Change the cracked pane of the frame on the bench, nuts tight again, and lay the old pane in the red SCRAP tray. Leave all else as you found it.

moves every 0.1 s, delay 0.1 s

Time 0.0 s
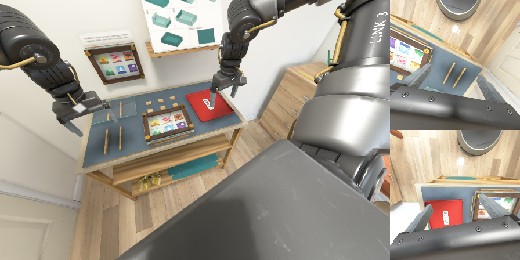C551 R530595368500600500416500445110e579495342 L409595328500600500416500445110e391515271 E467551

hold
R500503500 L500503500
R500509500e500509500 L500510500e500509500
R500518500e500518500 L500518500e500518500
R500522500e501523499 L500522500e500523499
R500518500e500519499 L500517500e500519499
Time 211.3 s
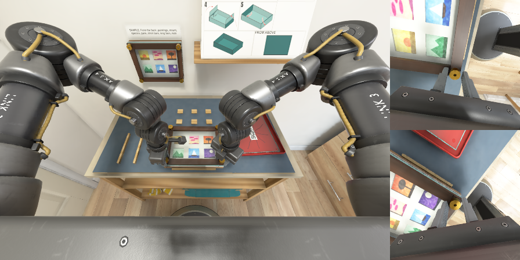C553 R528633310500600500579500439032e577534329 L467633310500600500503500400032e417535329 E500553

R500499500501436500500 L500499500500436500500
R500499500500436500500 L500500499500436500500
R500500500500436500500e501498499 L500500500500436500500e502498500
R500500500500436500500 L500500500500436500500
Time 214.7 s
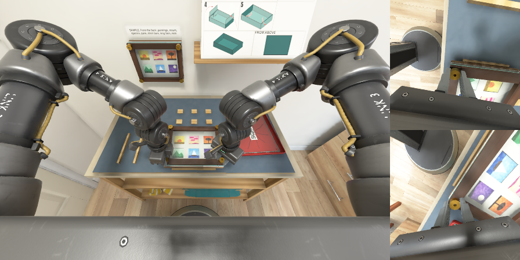C553 R528634310500600500445500583024e577534329 L467633310500600500530500596022e418534329 E500553

R500500500500564500500 L500500500500564500500e499499500
R500500500500564500500 L500500500500564500500
R500500500500563500500e500499500 L500500500500564500500
R500500500500564500500 L500500499500564500500
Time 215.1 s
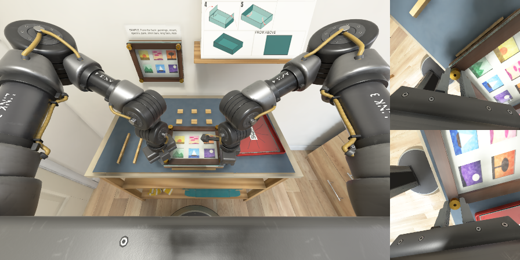C553 R528634310500600500515500599024e577534329 L467633310500600500586500551022e418534329 E500553

R500500501500564500500 L500500499500564500500e501499500
R500500501500564500500 L500500499500564500500
R500500501500564500500 L500500499500564500500
R500500501500564500500e499499499 L500500499500564500500
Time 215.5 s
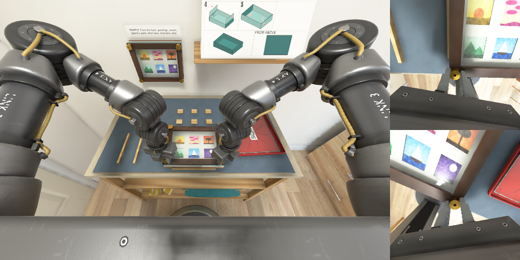C553 R528634310500600500583500555024e577534329 L467634310500600500595500470022e417534329 E500553

R500500501500564500500 L500500499500564501500e501498501
R500500501500563500500 L500500499500563501500
R500500501500563500500 L499500499500563500500
R500500501500564500500 L499500500500564500500e502499499
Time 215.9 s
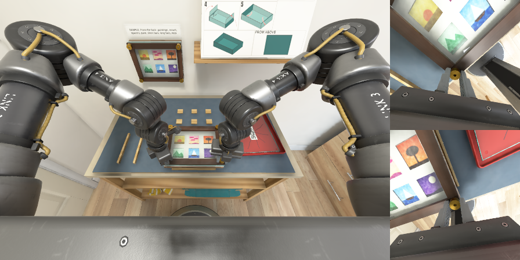C553 R528634310500600500594500465024e577534329 L467633310500600500532500405022e417534329 E500553

R500500501500564500500 L499500500500564500500
R500500501500565499500e498498500 L500500500500564500500
R500500501500564499500 L500500500500564500500
R500500501500564499500 L500500500500564500500
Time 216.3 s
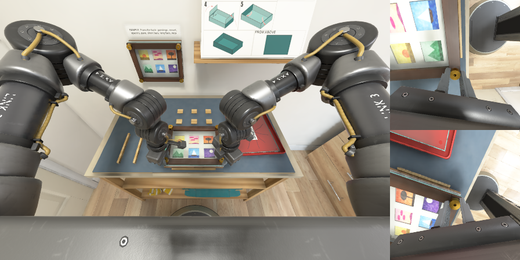C553 R528633310500600500536500407024e577534329 L467633310500600500451500413022e417534329 E500553

R500500500500564500500e500499500 L500500500500564500500e501499500
R500500500500564500500 L500500500500564500500
R500500500500560500500 L500500500500560500500
R500500500500540500500 L500500500500540500500
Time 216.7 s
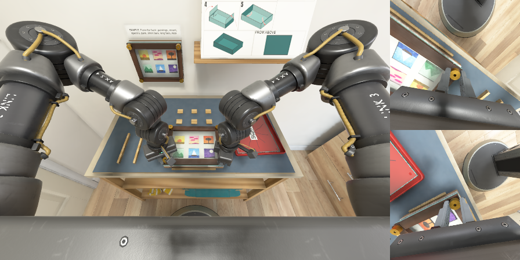C553 R528634310500600500455500411024e577534329 L467634310500600500402500478022e418534329 E500553

L500500500500519500500
R500500500500504500500
hold
hold
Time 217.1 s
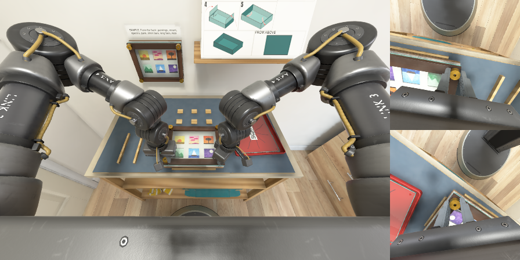C553 R528634310500600500434500425024e577534329 L467634310500600500400500504022e418535329 E500553

hold
R500500500500500500510 L500500500500499500510
R500500500500500500508
hold
hold
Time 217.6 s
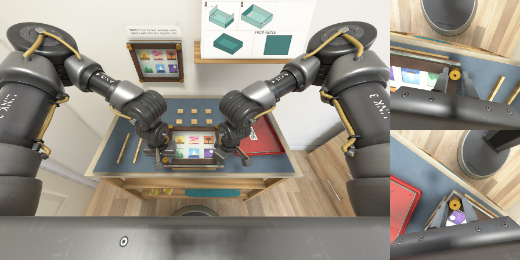C553 R528634310500600500434500425033e577534329 L467634310500600500400500503032e418535329 E500553

R500499500500487500500 L500500500500488500500
R500499500500465500500 L500500500500466500500e500498500
R500500500500446500500e500497500 L500499500500446500500
R500500500500438500500 L500499500500438500500
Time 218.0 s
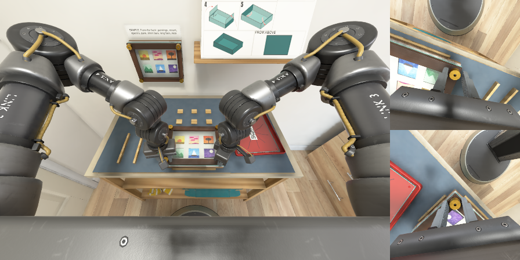C553 R528634310500600500466500406032e577534329 L467634310500600500406500467032e418534329 E500553

R500500500500436500500 L500500499500437500500
R500500500500436500500 L500500499500437500500e501499500
R500500500500437500500 L500500500500436500500
R500500500500437500500e499498500 L500500500500436500500
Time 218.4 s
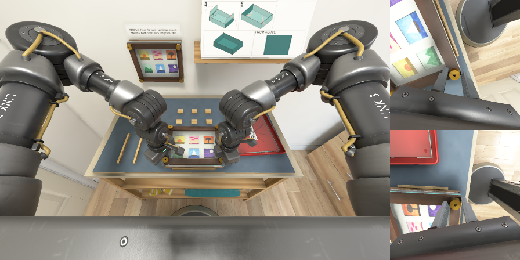C553 R528634310500600500538500407032e577534329 L467633310500600500452500412032e418534329 E500553

R500500499500436500500 L500500500500436500500
R500500500500436500500 L500500500500437500500
R500500500500436500500e501498500 L500500500500436500500e502498500
R501500500500437501500 L500500500500437500500
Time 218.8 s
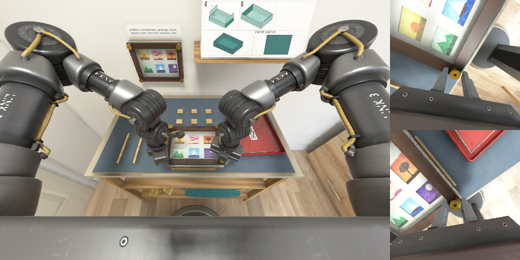C553 R528633310500600500597500476032e577534329 L467633310500600500543500410032e417534329 E500553

R501500500500437501500 L500499500500436500500
R500500500500437500500e500499500 L500500499500436500500
R499500500500437500500 L500500499500437500500
R499499500500436500500 L500500500500437500500e502498500
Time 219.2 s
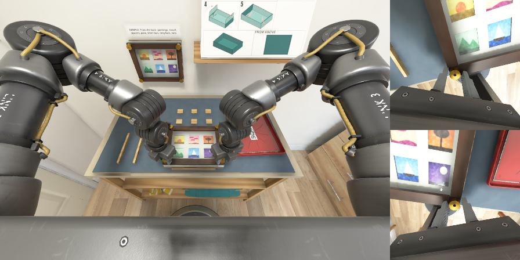C553 R528633310500600500588500547032e577534329 L467633310500600500592500462032e417534329 E500553

R500499500500436500500 L500500500500437500500
R501500500500436500500 L501500500500436501500
R501501499500436501500e500499499 L501500499500436500500
R500500500500436501500 L500500500500436500500e500498500
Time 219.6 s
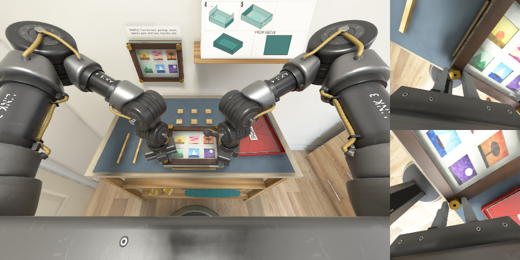C553 R528634310500600500514500599032e577534329 L467633310500600500585500552032e418534329 E500553

R500499500500437500500 L499500500500436500500
R499499500500436500500 L499500500500436500500
R500500500500436500500 L500500500500437500500e501499500
R500500500500436500500 L500500500500437500500
